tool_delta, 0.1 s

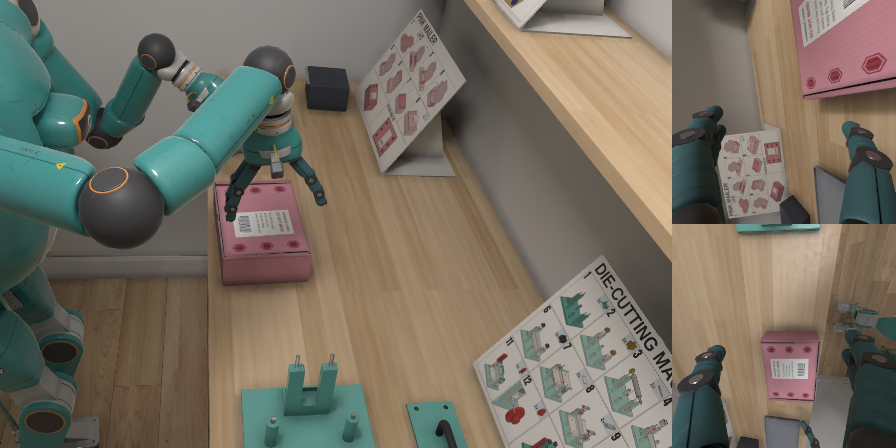R -15 655 868, 11 99 3, -97 11 -21, 126, tips 0 -75 145, 12 74 147, -12 74 147. L -85 718 1197, 82 55 -14, -54 84 8, 126, tips 0 75 145, 12 -74 147, -12 -74 147. Base. Camera 1723, 8 62 78, 99 -13 0

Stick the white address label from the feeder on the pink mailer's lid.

R530499485500500500500t500500500i500500500m500500500 L500500500500500500500t500500500i500501500m500501500
